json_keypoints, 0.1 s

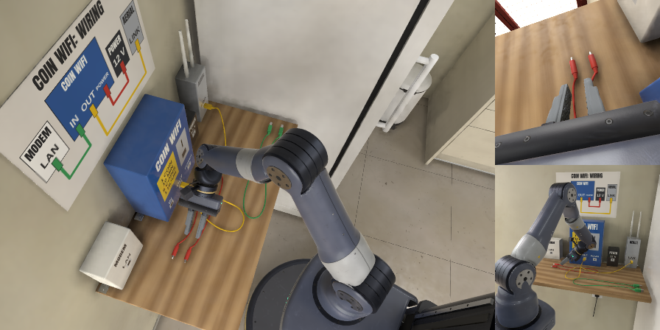R 496 90 43, -17 71 -68, 97 25 2, 23. Camera 232 288 988, 23 -43 -87, -84 -53 4
{"arm": {"points": [516.1, 4.8, 125.4, 474.9, 84.6, 42.9, 516.5, 95.4, 43.9]}}

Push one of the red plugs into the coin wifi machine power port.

{"arm": {"points": [511.7, 29.1, 119.7, 469.7, 108.5, 37.3, 511.2, 119.7, 38.2]}}
